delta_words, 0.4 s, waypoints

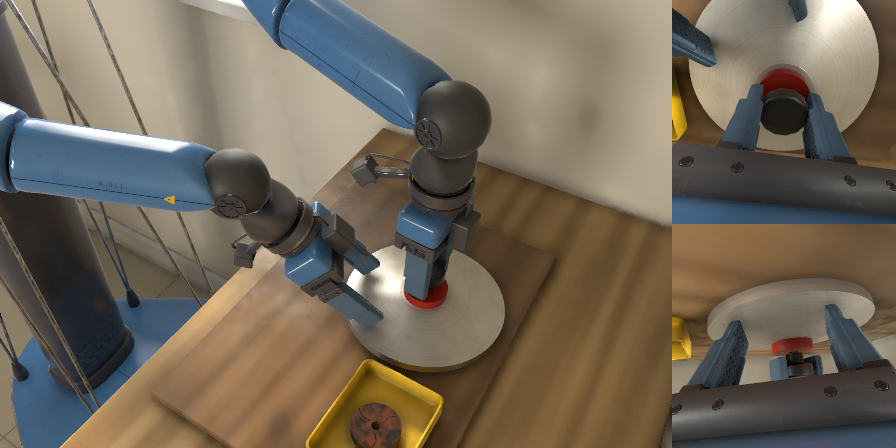R 40 584 498, 65 76 0, 0 0 100, 75. L 112 559 501, 0 100 0, 58 0 81, 40. Base. Camera 627, 0 69 73, 100 0 0

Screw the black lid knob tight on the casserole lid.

R down 7 tipleft 1 open 1 L right 3 down 1 near 2 cw 52 close 11 B500500500
